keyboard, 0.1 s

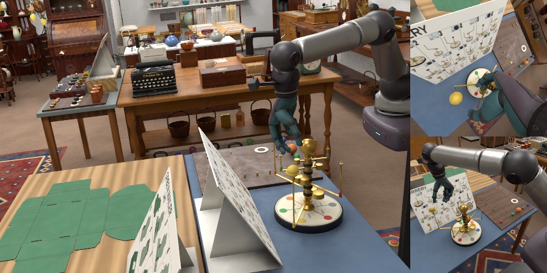R 190 452 1041, 31 83 -47, -38 56 74, 57, tips 15 11 124, 24 83 126, 6 82 125, -10 40 66, -21 39 60. Base. Camera 736, -3 36 93, 100 9 0

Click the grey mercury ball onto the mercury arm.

> d3 r2 w23 i1 e2
